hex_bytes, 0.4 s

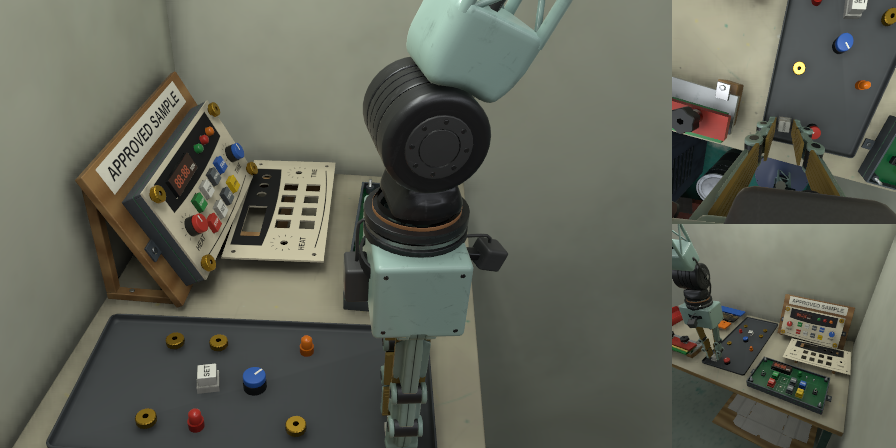R 70 561 476, 0 100 0, -4 0 100, 33. Base. Camera 604, 0 56 83, 100 0 0

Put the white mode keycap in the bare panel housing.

7F680480C800800800EF8800800800
